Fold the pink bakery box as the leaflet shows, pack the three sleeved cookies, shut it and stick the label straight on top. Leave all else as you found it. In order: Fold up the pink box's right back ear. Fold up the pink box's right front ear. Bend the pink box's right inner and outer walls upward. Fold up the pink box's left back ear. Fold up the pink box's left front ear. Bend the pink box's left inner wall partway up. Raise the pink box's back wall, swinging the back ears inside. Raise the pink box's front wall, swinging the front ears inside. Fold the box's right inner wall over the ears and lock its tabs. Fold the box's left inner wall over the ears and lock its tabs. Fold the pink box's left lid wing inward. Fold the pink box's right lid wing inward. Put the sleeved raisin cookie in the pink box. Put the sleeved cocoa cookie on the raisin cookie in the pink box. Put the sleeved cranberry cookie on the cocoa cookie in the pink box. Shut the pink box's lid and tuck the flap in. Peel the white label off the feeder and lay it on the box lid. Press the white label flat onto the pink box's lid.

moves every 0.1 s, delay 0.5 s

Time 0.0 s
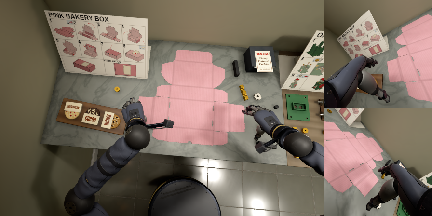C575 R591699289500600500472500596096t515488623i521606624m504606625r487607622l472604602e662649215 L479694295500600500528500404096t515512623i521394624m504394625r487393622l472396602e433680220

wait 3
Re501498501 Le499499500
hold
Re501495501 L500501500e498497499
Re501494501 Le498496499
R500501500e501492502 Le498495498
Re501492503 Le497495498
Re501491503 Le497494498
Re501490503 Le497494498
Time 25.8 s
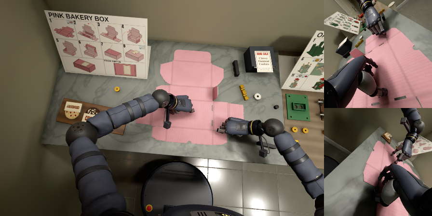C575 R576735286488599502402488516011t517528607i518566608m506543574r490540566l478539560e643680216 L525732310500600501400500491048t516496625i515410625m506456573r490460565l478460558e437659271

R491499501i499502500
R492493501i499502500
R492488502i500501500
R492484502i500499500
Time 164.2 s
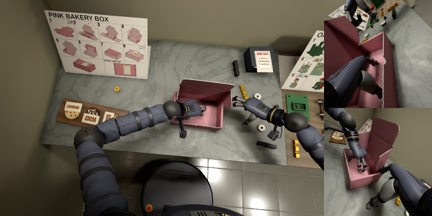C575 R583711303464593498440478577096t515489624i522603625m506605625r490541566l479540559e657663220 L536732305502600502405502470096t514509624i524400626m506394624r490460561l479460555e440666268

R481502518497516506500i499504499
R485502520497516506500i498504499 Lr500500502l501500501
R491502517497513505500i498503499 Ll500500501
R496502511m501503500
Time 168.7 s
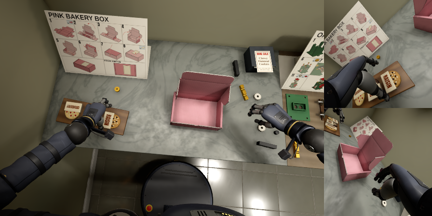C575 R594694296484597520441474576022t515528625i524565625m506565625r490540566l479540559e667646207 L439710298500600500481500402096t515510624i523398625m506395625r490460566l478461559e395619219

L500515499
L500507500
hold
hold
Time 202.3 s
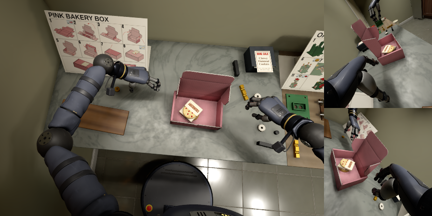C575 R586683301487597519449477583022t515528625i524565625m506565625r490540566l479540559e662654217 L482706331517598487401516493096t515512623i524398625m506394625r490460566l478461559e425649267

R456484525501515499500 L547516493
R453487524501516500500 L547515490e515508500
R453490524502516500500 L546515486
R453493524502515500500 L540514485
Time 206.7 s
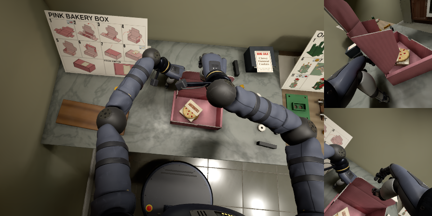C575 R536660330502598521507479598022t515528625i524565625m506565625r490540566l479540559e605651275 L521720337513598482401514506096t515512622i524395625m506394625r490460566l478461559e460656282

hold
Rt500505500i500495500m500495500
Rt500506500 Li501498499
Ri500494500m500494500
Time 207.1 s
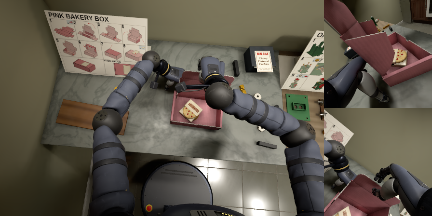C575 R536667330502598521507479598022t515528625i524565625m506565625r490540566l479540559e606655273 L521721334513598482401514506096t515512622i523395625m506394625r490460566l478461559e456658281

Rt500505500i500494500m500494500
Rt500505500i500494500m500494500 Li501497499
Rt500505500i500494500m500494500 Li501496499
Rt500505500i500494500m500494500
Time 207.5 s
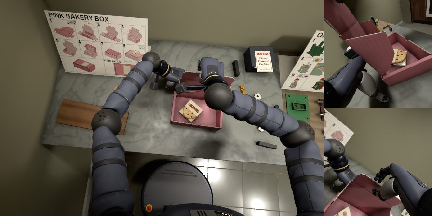C575 R536668330502598521507479598020t515529625i524564626m506564626r490540566l479540559e606655273 L521721334513598482401514506096t515512622i523395625m506394625r490460566l478461559e456658281

Rt500502499i500498499m500499499 Li501497499
Rt502517493i498492496m499493495r500501499l500500499
Rt504531484i495485492m499487491r500500497l500500497
Rt506540477i495481489m498483490
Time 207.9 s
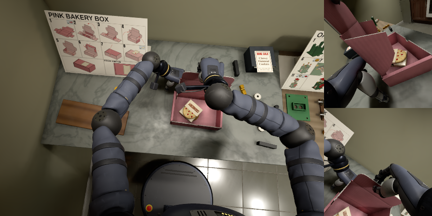C575 R536668330502598521507479598005t515536625i524556626m506556626r490540566l479540559e606655273 L521721334513597482401514506096t515512622i523396625m506394625r490460566l478461559e456658281

Rt505538478m498483490r500500497l501500497 L500499499i500501500
Ri497480490m496482490r500500497
Rm497482489r500500497l500500498 Li500501500
Rr500500497l500500498 Li500501501
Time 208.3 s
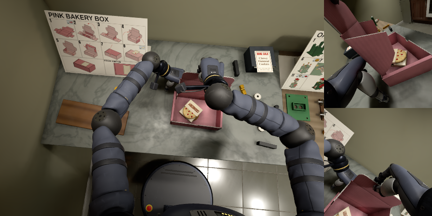C575 R536668330502598521507479598000t515538625i524552626m506552625r490540566l479540559e606655273 L521721334513598482401514506096t515512622i524392624m506394625r490460566l478461559e456658281

hold
R500500497501500500500r500501497l500501498
R498504482508500500500
R496509466515500499500e509514490
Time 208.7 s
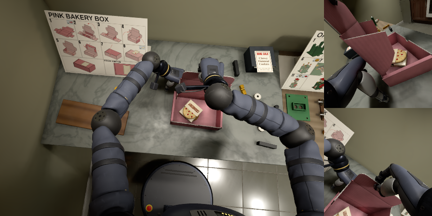C575 R536668330502598521507479598000t515541623i522553625m506552625r490540562l479540556e606655273 L521721334513598482401514506096t515512622i524393624m506394625r490460566l478461559e456658280

R496513466518500498500r500501499l500501498e509515489
R497517476518500498500e507515489 L500500499
R498520486517500498500e506514490
R499522491517500498500r499501499e506513490
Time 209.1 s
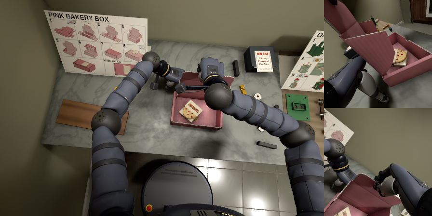C575 R536668330502598521507479597000t516541624i524552625m507552625r490540559l479540553e606655272 L521721334513597482401514506096t515512622i524394624m506394625r490460566l478461559e456658280

R499525494516500498500
R499527496514500497500
R499529498512500497500
R499526499510500498500t504528486i496484493m498486493r500501500
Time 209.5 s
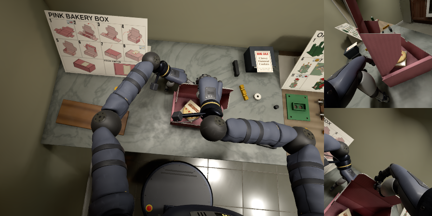C575 R535669319503591542507458590000t516541623i524553625m507552625r490541557l478541551e609661269 L521720333513598482401514506096t515512622i524394624m506394625r490460566l478461559e456658280

R499523496507500499500t501512496i499495499m499495498
R499523494504500499500t500502499i500502500m501501500r500499500 Li501500500
R499524497t499502499i497504501m504502500r500499500e500506495
R499523501t499504498i499500500m501498499e500503497
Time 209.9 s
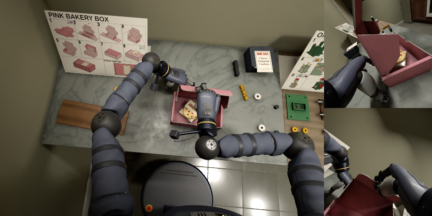C575 R534673314505574567507433573000t516542623i524553626m507553624r490542556l478542551e611665265 L521720333513598482401514506096t515512622i523394624m506394625r490460566l478461559e456658280

R500521504t499504498i499500500m500498499 L500501501
R501519504t500500498i500507499m500501498r500500501l500499501
R501514503t500500498i500509499m500501498r500498503
Rt500499499i498506499m499499498r500499506l501498505
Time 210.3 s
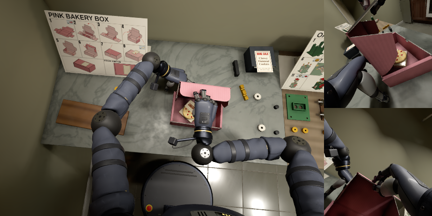C575 R534680312506563577506423563003t517537625i526554626m506556625r490542556l478542551e611670262 L521721333513598482401514506096t515512622i524394624m506394625r490460566l478461559e455658280

Rt499498500i499501500r500499504l501499504
Ri499498500r500500507l501499507
Rt500506499i499495499m499496499r500500504l500500504
Rt502516495i499491497m499492497r500501500l500501500
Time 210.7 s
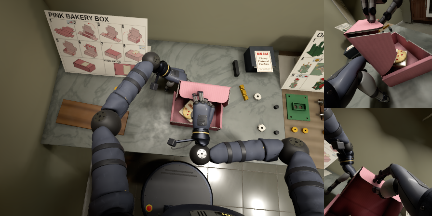C575 R534687312506563577506423563012t515533624i525558626m507563626r490541556l478541551e611671261 L521721333513598482401514506096t515512622i524394624m506394625r490460566l478461559e456658280

Rt503523492i498489496m499488495r500500497l501500497 L501500500
Rt502515494i499493497m500491496r500500497l501501497
Rt500505498i499497499m500497499r500500497l501501498 L501500500
Rt500497501i500499500m500502502r500500497l500500498
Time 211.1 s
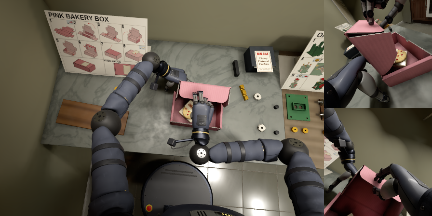C575 R534688313506564577505423564017t515532624i524563626m507564625r490540563l479539556e611671260 L521721333513598482401514506096t515512622i524394624m506394625r490460566l478461559e455658280

Rt499492503i500502501m500505503l500500498
Rt499486505i501505502m501507504r500500503l500499502 Li500501500
Rt499488504m501507504
Rm501506503r500500503 Li500501500
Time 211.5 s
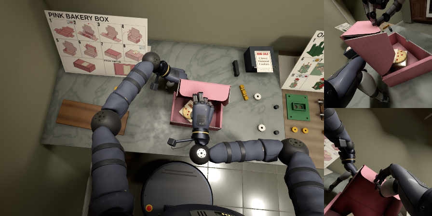C575 R534689313505564577506423564000t516547619i523556623m506555622r490540563l479540556e611671260 L521721333513598482401514506096t515512622i524394624m506394625r490460566l478461559e456658280

Rr500500502l500500502 Li500501500
Rr500500502 Li500502501
Rr500500502l500500502 Li500503501
Rm500502501r500500502l500500502 Li500504501
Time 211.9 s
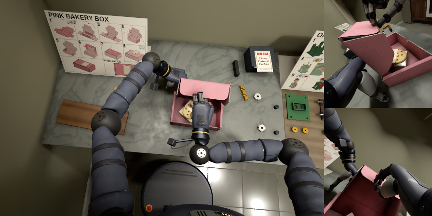C575 R534689313506564576506423564005t516539622i523559624m506559624r490540560l479540554e611671260 L521721333513598482401514506096t515512622i524395624m506394625r490460566l478461559e456658280

Rm499502501 Li501504501
Rm499501501 Li501503501
Li501503501
hold
hold
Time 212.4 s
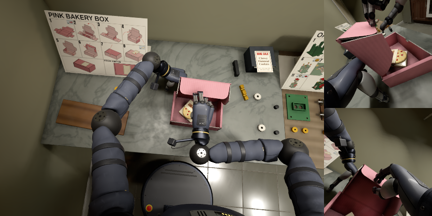C575 R534689313506564576506423564016t515532624i524561626m507563626r490540565l479539558e611672260 L521721333513597482401514506096t515512622i523398625m506394625r490460566l478461559e456658280

Rm500499500
Li501502500
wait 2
Li501502501
hold
Rm501499500 Li500503501
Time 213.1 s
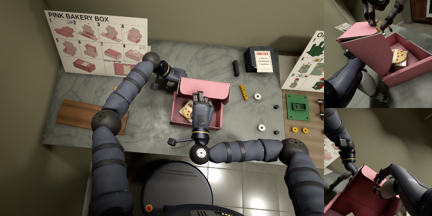C575 R534689313506564576505423564016t515532624i524561626m506563626r490540566l478539559e611671260 L521721333513597482401514506096t515512622i523401626m506394625r490460566l478461559e456658280

Li500502500
hold
Rm500499499 Li501500500
L500498500i501501500
R499501501 L500482501
R499502501 L500463503500500499500i501500500
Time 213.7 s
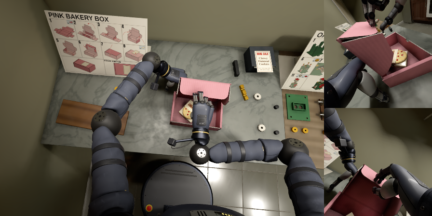C575 R534689313506564576505423564015t515532624i524561626m507562626r490540566l478539559e611671260 L521721333513597482401514506096t515512622i523403627m506394625r490460566l478461559e456658280

Rm499501501 L500453502e483480503
L499452499500500498500i500497500e483481503
L500452498i500495499e485481502
R500501500 L500454496499501498500i501493498e487481502
R500503494m500502502 L499470489500500498500i501493497e482490496
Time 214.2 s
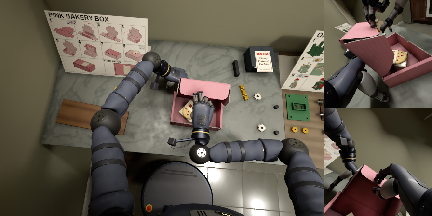C575 R534689313506564576506423564015t515532624i524561626m507561624r490540566l478539559e611672260 L521718334513598482401514506096t515512622i523405626m506394625r490460566l478461559e454657281

R499506486m501503502 L497489480501498499500i502494498
R497509482 L497500476502498500500i502497499
R497510482m501504502 L497501478503500499500i502500501
R497511482e498516484 L497503479503500499500i503502501
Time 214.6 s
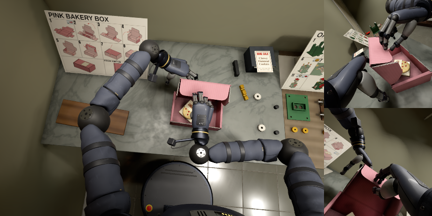C575 R534689313506564576505423564014t515532624i524561626m506560624r490540566l478539559e611672260 L521698334515597482401516506096t515512622i523402626m506394625r490460566l478461559e448649282

R497513483m500504502e499521478 L498505480503500500500i503503501
R498515484e499521477 L498507479503500500500
R498515485m500503501e499515482 L498508480503501500500
R498516487 L497509481503501500500i503501500
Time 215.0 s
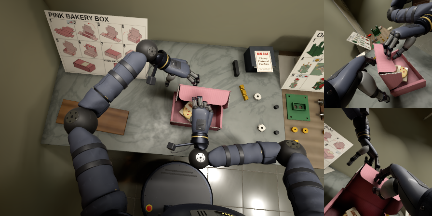C575 R534691309506564576506423564014t515532624i524561626m506560625r490540566l478539559e610674258 L520690328516597484401517504096t515512622i522396624m506394625r490460566l478461559e439646278

R498516489 L497510482502500499500i503502500
R499511493 L498508488i503503501
Ri500501500 Li503504501
R500501501m500502500 Li502505502
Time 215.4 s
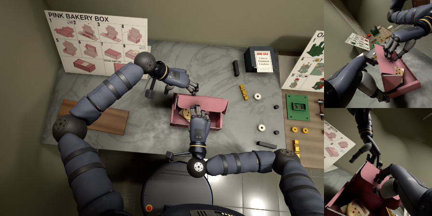C575 R532697300506564576506424564015t515532624i524561626m506562626r490540566l478539559e609682251 L519692319517598489402517503096t515512622i523398625m506394625r490460566l478461559e431647273

hold
L500502500501501501500
Ri501502500
Rm500501501 Li502503500
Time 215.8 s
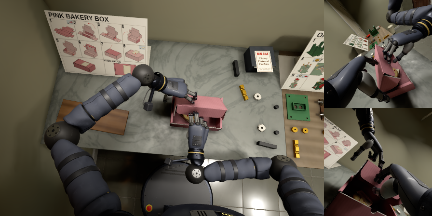C575 R532703295506564576506423564015t515532624i524561625m506562626r490540566l478539559e608685246 L518695312518598493402518504096t515512622i523399625m506394625r490460566l478461559e426649269

Li502502500
Ri500502501
hold
Li501503501
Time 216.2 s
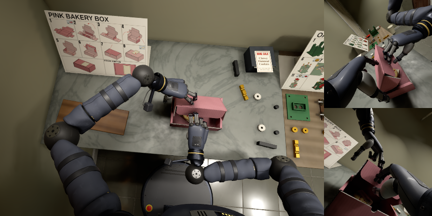C575 R532703295506564576506423564015t515532624i523561625m506562625r490540566l478539559e608685246 L518695312518598493402518504096t515512622i524400626m506394625r490460566l478461559e426649269

hold
Ri500503501 Li501504501
hold
Li500504501
hold
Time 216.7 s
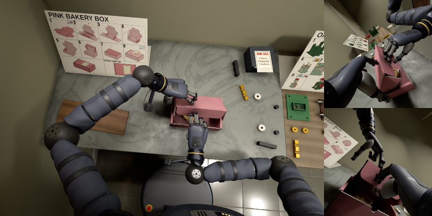C575 R532703295506564576505423564015t515532624i524561625m506562625r490540566l478539559e608685246 L518695312517598493402518504096t515512622i524400626m506394625r490460566l478461559e426649269

hold
hold
hold
Ri501503501
hold
Rm501500500
hold
hold
Rm499500500
hold
hold
Ri500504501
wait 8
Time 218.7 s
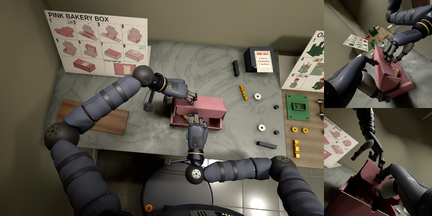C575 R532703295506564576505424564015t515532624i524561625m506562626r490540566l478539559e608685246 L518695312517598493402518504096t515512622i523400626m506394625r490460566l478461559e426649269

hold
Ri501504501
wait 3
Ri501505501
Li500503500
hold
hold
Li501505501
Li501504501
Li501505502
R500506497e500506493 L498505494i501506502
R499515489e499513481 L497510484i501507502
R499520486 L496514480
R499519489i500503500 L497516482i502505501
R499514494 L498517485i502503500
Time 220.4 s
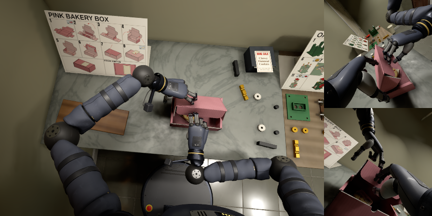C575 R532703295506564576505424564016t515532624i524562625m506562626r490540566l478539559e608685246 L518695312517598493402518504096t515512622i523400625m506394625r490460566l478461559e426649269

R500507498 L498518487i502501500
R500502498i500502501 L499516488500499504500i502500500
R500499497 L499511488502496510500
R499497497i500501501 L500506490503496510500i503501500
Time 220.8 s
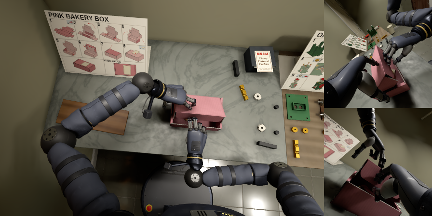C575 R531709291506565576505424564016t515532624i524563626m506562626r490540566l478539559e608689240 L517698307517598493402518504096t515512622i522403627m506394625r490460566l478461559e424650266

Rm501506502
Rm501506502 L500503498500500502500
Rm501505501 Li503502501
Rm501505501 Li503503501
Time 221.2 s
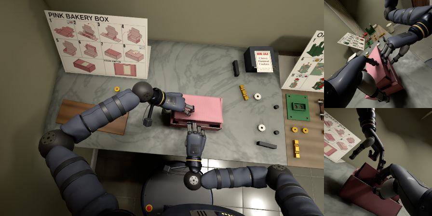C575 R531713289506564576505424564014t515532624i524563625m506558624r490540566l478539559e608691238 L517705301514599494401514502096t515512622i522403626m506394625r490460566l478461559e422651263

Li502503501
hold
L500501500i501502500
Rm500503502 Li501501500
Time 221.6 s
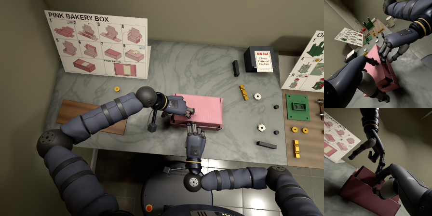C575 R531712288506564576506423564015t515532624i523561625m507561625r490540566l478539559e607691238 L516706299508600497400508499096t515512622i523402626m506394625r490460566l478461559e421650263

Rm499503502
Ri501503500
Li500501500
Rm500503501 Li500502500
hold
Li500503501
Ri500501501
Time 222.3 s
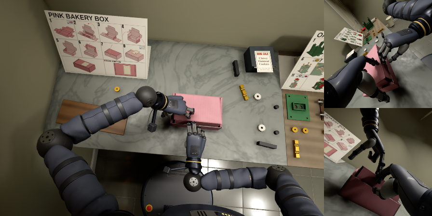C575 R531712288506564576506423564016t515532624i523562626m507562626r490540566l478539559e607691238 L516706299508600497400508499096t515512622i524402626m506394625r490460566l478461559e421650263

Rm500502500
Ri500500501 Li500503501
hold
Ri500501500
Rm500501501
Li500502500
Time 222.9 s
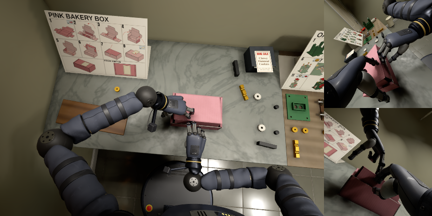C575 R531712288506564576506423564016t515532624i524563626m506563626r490540566l478539559e607691238 L516706299508600497400508499096t515512622i523402626m506394625r490460566l478461559e421650264

Rm501501501 Li500501500
hold
hold
Rm500501500 Li500501500
hold
Ri500501500 Li501500500
Li500501500
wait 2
Li500502501
Ri501500500 Li500503501
hold
Rm500500501 Li500502500
hold
Ri499500500
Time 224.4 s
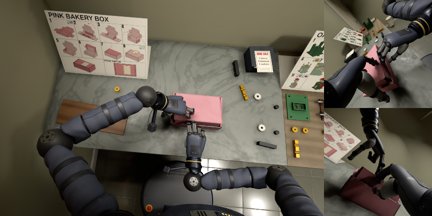C575 R531712288506564576506423564016t515532624i524562625m507562625r490540566l478539559e607691238 L516706299507600497400507499096t515512622i523401626m506394625r490460566l478461559e421650264

Li500502501
Rm500501500 Li500503501
hold
Li500502500
Rm499501500
R504498492499499500500t500494500i500505500m499508500e507502493 L500503499500500501500i500501500
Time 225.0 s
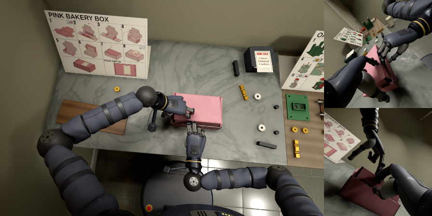C575 R531712288506564576506423564015t515532624i524562625m507561626r490540566l478539559e607691238 L516706299507600497400507499096t515512622i523402626m506394625r490460566l478461559e421650264

R510494478499496500500m499509500e518504481 L500506498501500502500
R524493475497492499500m500505500 L501508497502500503500i500502501
R542495485495488499500i500502500m501500500 L501509496502500504500i500503501e502498503
R555497495494485500500m501498500 L501509496501500504500
R558498498494484500500e578449490 L501509498501500503500i500502500
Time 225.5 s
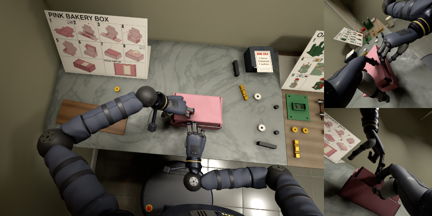C575 R531712288506564576505423564016t515532624i524562625m506562625r490540566l478539559e607691238 L516706299507600497400507499096t515512622i523402626m506394625r490460566l478461559e421650264

R556496501493485499500e570441487 L500510497501500502500i501501500
R552493507492487499500e561436483 L499511497501500502500
R549489515492488498500e550435480 L499511497i501500500
R548486522492489498500e539437478 L500511497
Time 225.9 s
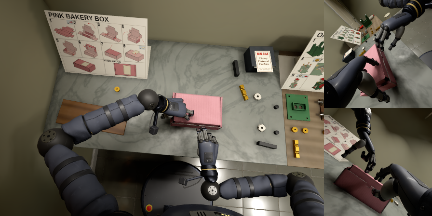C575 R544710280496569573495427568027t515526624i524567625m506568625r490540566l478539559e623688232 L516709298503600499400503499096t515512622i523403627m506394625r490460566l478461559e422650264

R537487520493493498500 L500509499
R518493510 Li500494499
R503498503499499500500 L499504500i500492498
R499500501 Li500493498
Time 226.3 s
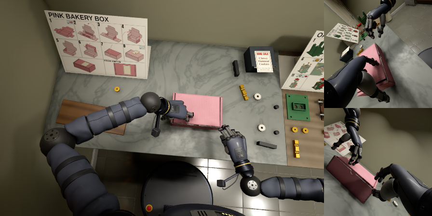C575 R567708281482576563479435573027t515526624i524567625m506567625r490540566l478539559e654664227 L516713297500600500400500499096t515512622i523403626m506394625r490460566l478461559e423651264

hold
hold
Lm500500501
Li500497499
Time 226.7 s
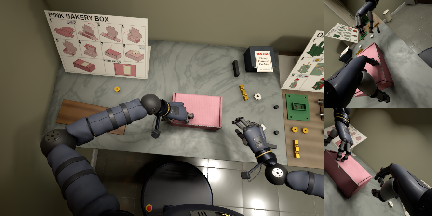C575 R579704287479581555472441576027t515526624i524567625m506567625r490540566l478539559e665645220 L516715297501600500400501499096t515512622i524401626m506394625r490460566l478461559e423652264

hold
Lm501499501
hold
hold
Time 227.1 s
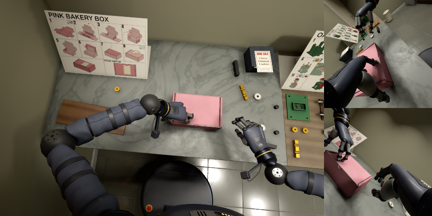C575 R578704287479581555471441576027t515526624i524567625m506567625r490540566l478539559e665645220 L516715297501600501400501499096t515512622i524397625m506394625r490460566l478461559e423652264

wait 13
Lm500499502
hold
Lm500499501
Lm500498500
hold
hold
Lm500498500
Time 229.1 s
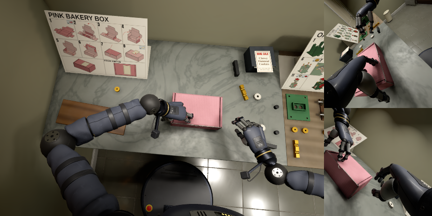C575 R578704287479581555471441576027t515526624i524567625m506567625r490540566l478539559e665645220 L516715297502600501400502499096t515512622i524395624m506394626r490460566l478461559e423652264

hold
hold
Lm500498500
hold
Lm500498500
Lm500498500
Lm500498500
Lm500499500
Lm500499500
hold
Lm500499500
hold
hold
hold
hold
hold
hold
hold
Lm501499501
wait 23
Lm500498501
hold
hold
Lm500498500
hold
hold
hold
Lm500498500
hold
R502501502 L500503500
